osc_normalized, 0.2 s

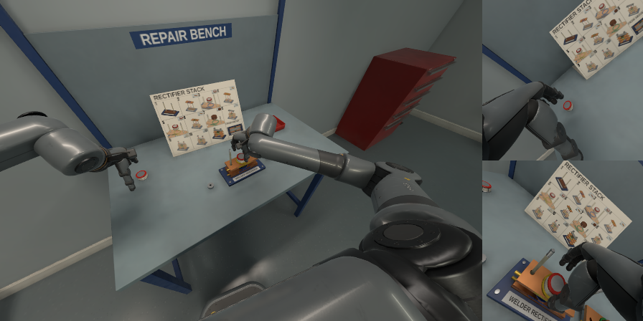R 596 -192 107, 1 0 -100, 98 21 1, 64, tips 17 6 124, 27 87 125, 6 87 125, -13 40 67. L 560 206 176, 1 -1 -100, -100 -10 -1, 96, tips 17 13 122, 29 -106 123, 6 -107 125, -18 -107 121. Base. Head -19 47. Camera 125 -27 594, 64 -23 -73, -33 -94 0

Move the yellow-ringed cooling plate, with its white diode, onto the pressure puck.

[-0.005, 0.001, -0.065, 0.000, 0.000, 0.014, -0.23, 0.001, 0.022, 0.000, -0.002, -0.028, 0.000, 0.000, -0.032, 0.000, 0.000, 0.000, 0.000, 0.000, 0.000, 0.000, 0.000, 0.000, 0.000, -1.00, 0.000, 0.000, 0.000, 0.000, 0.000, 0.000, 0.000, 0.000, 0.000, 0.000, 0.000, 0.000, 0.000, 0.000, 0.000, 0.000, 0.000]
